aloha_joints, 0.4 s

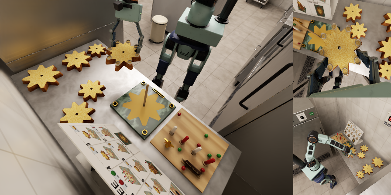R joints 12 24 -31 113 46 41 -87, 471 -248 194, 35 7 -93, 22 -98 1, 106. Torso joints 431. Base. Camera 949 21 608, -55 -14 -82, -40 91 11
[0.216, 0.422, -0.537, 1.981, 0.806, 0.716, -1.512, 0.77, 0.431, 0.000, 0.000, 0.000]

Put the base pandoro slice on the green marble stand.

[0.077, 0.378, -0.505, 1.920, 0.715, 0.754, -1.370, 0.76, 0.431, 0.000, 0.000, 0.000]
